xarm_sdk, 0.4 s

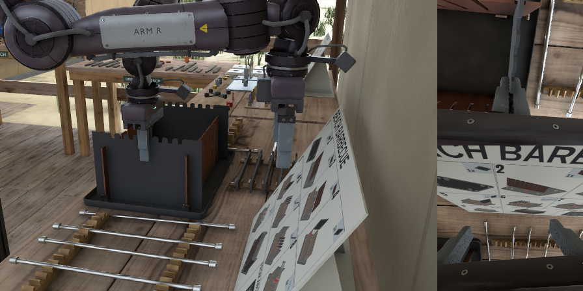R 596 -144 219, 0 0 -100, 0 -100 0, 110. L 322 37 121, 1 0 -100, -14 -99 0, 3. Base. Camera 540 -804 457, -7 94 -34, 100 8 2
right.set_servo_cartesian([596.3, -144.2, 218.6, 179.9, 0.1, 0.0])
right.set_gripper_position(850)
left.set_servo_cartesian([322.0, 37.0, 121.2, -180.0, -0.3, -7.9])
left.set_gripper_position(23)
base.move(0.0, 0.0, 0.0)

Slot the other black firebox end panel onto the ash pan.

right.set_servo_cartesian([596.2, -144.3, 218.8, 179.9, 0.1, 0.0])
left.set_servo_cartesian([322.3, 37.6, 121.7, -180.0, -0.2, -7.9])
left.set_gripper_position(170)
